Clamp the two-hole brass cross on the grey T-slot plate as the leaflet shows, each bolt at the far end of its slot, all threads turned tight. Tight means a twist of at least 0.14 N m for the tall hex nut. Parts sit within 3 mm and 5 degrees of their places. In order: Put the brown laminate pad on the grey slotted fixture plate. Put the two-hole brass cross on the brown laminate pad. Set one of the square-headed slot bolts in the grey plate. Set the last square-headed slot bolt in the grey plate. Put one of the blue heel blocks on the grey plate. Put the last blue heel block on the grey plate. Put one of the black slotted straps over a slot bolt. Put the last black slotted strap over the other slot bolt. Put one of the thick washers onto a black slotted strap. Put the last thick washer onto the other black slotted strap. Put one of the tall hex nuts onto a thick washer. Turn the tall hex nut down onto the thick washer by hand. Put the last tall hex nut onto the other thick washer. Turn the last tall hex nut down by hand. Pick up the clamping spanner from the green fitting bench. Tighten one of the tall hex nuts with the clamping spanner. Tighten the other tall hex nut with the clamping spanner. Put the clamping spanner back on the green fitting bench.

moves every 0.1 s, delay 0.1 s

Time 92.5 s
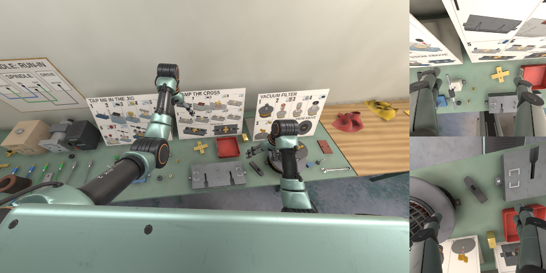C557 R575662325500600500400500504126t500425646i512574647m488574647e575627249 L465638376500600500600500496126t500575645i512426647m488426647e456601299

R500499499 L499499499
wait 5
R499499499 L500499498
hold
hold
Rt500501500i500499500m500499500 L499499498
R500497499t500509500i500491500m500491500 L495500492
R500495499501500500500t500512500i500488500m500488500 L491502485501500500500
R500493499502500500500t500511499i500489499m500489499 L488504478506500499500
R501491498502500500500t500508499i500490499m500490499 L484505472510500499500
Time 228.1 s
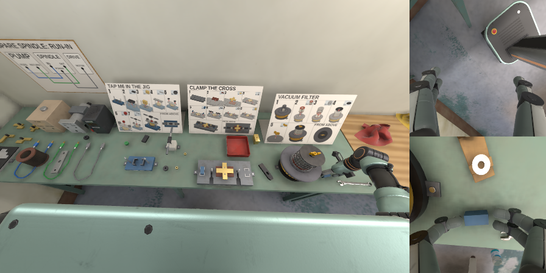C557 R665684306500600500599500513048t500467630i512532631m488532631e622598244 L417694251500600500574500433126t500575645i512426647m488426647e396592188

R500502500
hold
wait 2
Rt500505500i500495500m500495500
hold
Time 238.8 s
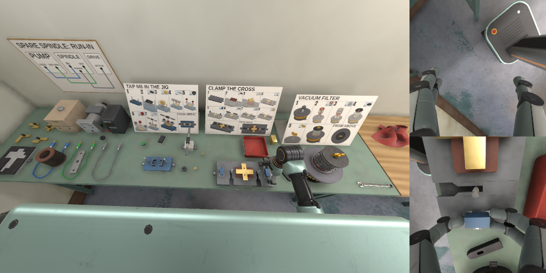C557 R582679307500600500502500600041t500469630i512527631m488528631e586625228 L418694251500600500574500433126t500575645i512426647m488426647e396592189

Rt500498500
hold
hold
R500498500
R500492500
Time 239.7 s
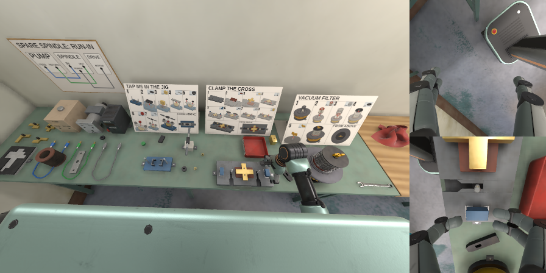C557 R583673307500600500495500600048t500467630i512531631m488532631e589624228 L418694251500600500574500433126t500575645i512426647m488426647e396592189

R513495502500472500500
R515496501500469500500
R514496501500469500500
R513497501500468500500
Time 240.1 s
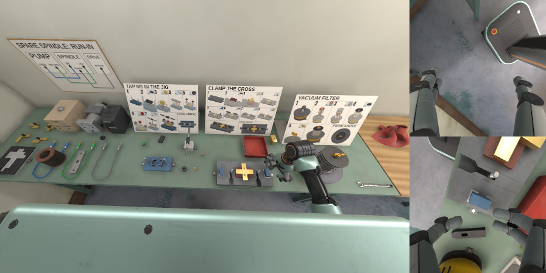C557 R589671308500600500454500589048t500467630i512531631m488532631e596620229 L418694251500600500574500433126t500575645i512426647m488426647e396592189

R514497501500467500500
R517499501500467500500
R519502501500468500500
R518505502500468500500
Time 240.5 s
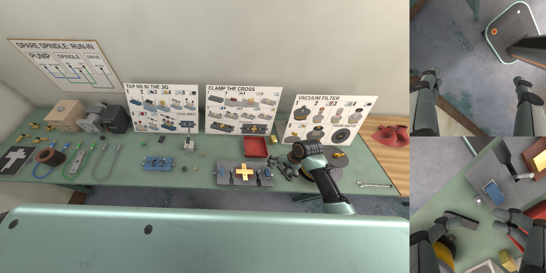C557 R596671308500600500417500556048t500467630i512531631m488532631e604616230 L418694251500600500574500433126t500575645i512426647m488426647e396592189

R516508501500468500500
R515509501500467500500
R514509501500467500500
R514509502501468500500
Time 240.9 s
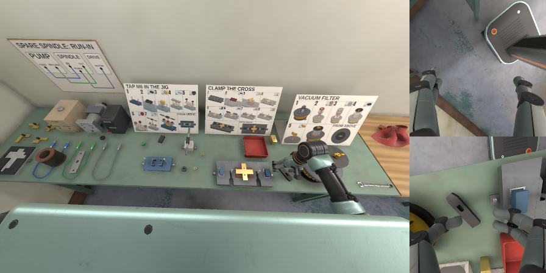C557 R603674309500600499400500510048t500467630i512531631m488532631e608613230 L418694251500600500574500433126t500575645i512426647m488426647e396592189

R514509502501469500500
R512507500500473499500
R509506500500479499500
R506505501500486500500
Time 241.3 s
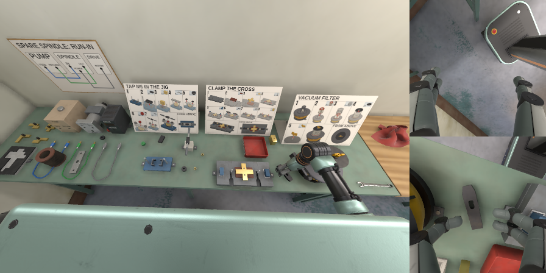C557 R608678310500600500406500467048t500467630i512531631m488532631e610612231 L418694251500600500574500433126t500575645i512426647m488426647e396592189

R505505501500492500500
R504508501
R504509500
R503506500500500501500
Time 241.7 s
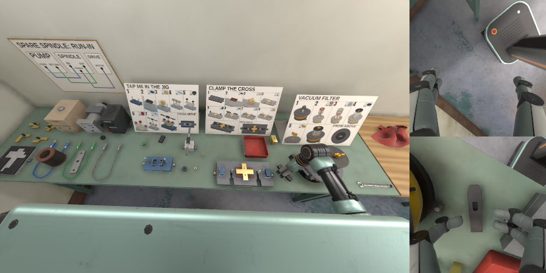C557 R610681310501600500410501457047t500468630i512531631m488532631e609612231 L418694251500600500574500433126t500575645i512426647m488426647e397592189

hold
hold
hold
R503500499t500503500i500495500m500495500
R504500498
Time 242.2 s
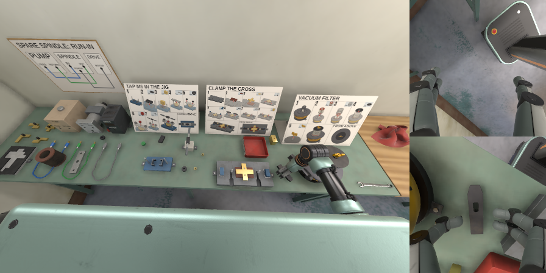C557 R610682310501600500411501455047t500468630i512531631m488532631e608613231 L418694251500600500574500433126t500575645i512426647m488426647e396592188

R505500497t500504500m500495500
R505500496500502502500t500503499i500499499m500499499
R500499500500501500500t500505498i500497499m500497499
Rt500507497i500495498m500495498
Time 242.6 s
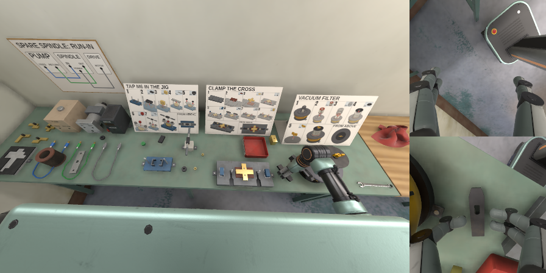C557 R611682309500600500410500456036t500474629i512527630m488527630e609612231 L418694251500600500574500433126t500575645i512426647m488426647e396592188

hold
R500499500500501501500t500504499i500496499m500496499
Ri500497500m500496500
Rm500497500
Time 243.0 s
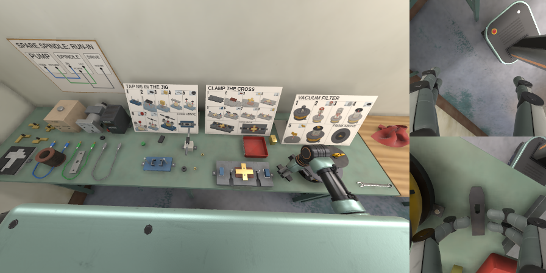C557 R610682310500600500410500456025t500480627i512522629m488522629e608613231 L418694251500600500574500433126t500575645i512426647m488426647e396592189

Rt500492503i500505502m500505502
R499499499500501500500
Rt500494502
R500499500t500496501
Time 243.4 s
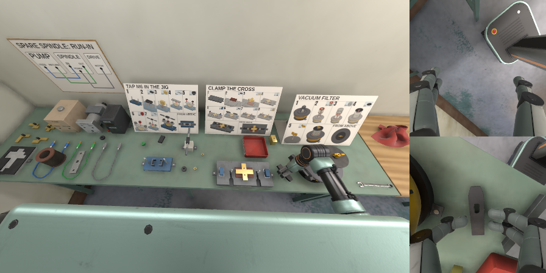C557 R610682310500600500410500457033t500475629i512525630m488525631e608613231 L418694251500600500574500433126t500575645i512426647m488426647e396592188

Rt500497501
hold
R501497500t500498500
R501493500
R501490499501499500500t500499499
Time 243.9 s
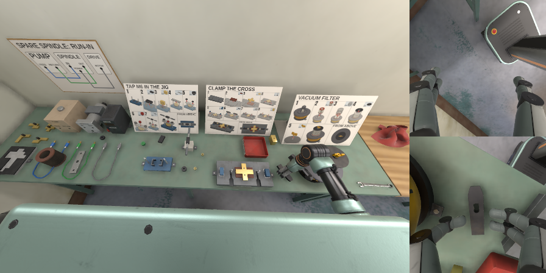C557 R610682310500600500410500457036t500473630i512526630m488526631e608613231 L418694251500600500574500433126t500575645i512426647m488426647e396592188

Rt500498499
hold
hold
R502502500
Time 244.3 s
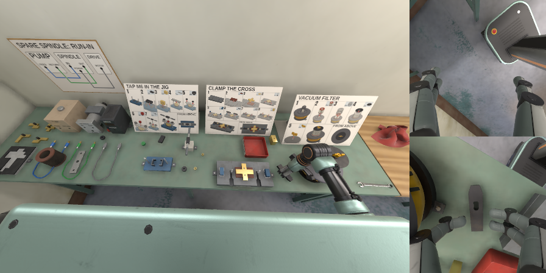C557 R610680310500600500410500456036t500473629i512526630m488526631e610611231 L418694251500600500574500433126t500575645i512426647m488426647e396592189

R502504500
R503506499500501501500
R503506499
R503504499
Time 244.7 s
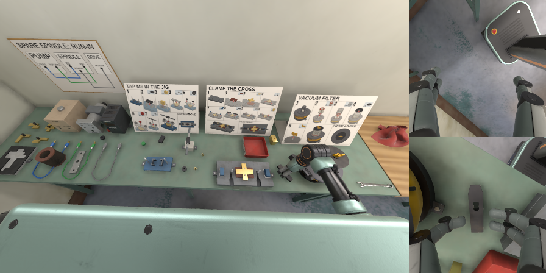C557 R610681310500600501410501456037t500472629i512526630m488526631e610612231 L418694251500600500574500433126t500575645i512426647m488426647e397592189

hold
Rt500500501
hold
hold
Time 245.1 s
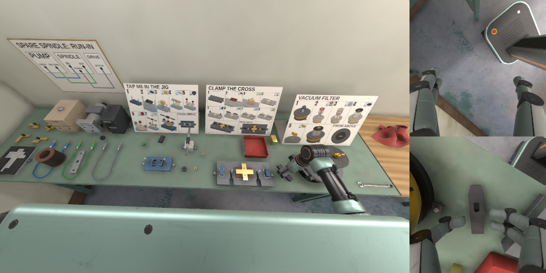C557 R610682310500600501410501456036t500472630i512526630m488526631e609613231 L418694251500600500574500433126t500575645i512426647m488426647e396592188

hold
R502500498t500499500
hold
R503500497
R504499496499501501500
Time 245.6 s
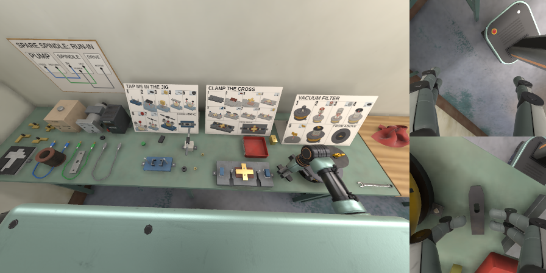C557 R610682310500600500410500456036t500473630i512526630m488526631e609612231 L418694251500600500574500433126t500575645i512426647m488426647e396592188

R500499500500500500500
Rt500499499
Rt500499499
hold
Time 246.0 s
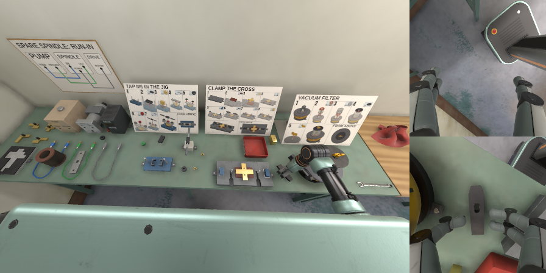C557 R610682310500600500411500455036t500473629i512526630m488526631e609613231 L418694251500600500574500433126t500575645i512426647m488426647e396592188

Rt500499500
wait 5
Rt500499501
hold
hold
R501497499t500499500
R501494499500501500500
R501493499
R501492500
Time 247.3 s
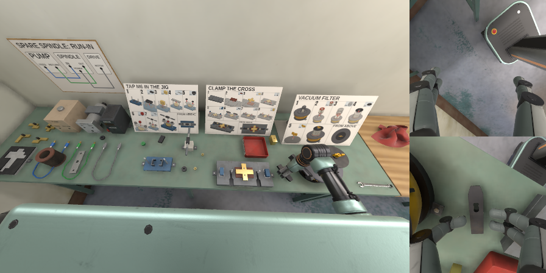C557 R610681310500600500410500456036t500473630i512526630m488526631e609612231 L418694251500600500574500433126t500575645i512426647m488426647e396592188

hold
hold
hold
R501502500500501500500
R501505501
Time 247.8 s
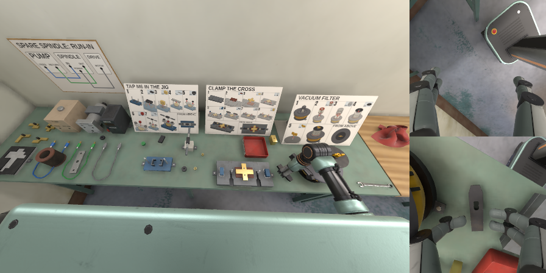C557 R610679310500600500410500456036t500473630i512526630m488526631e610612231 L418694251500600500574500433126t500575645i512426647m488426647e396592189

R501506501
R501505500
R501504500t500499499
hold
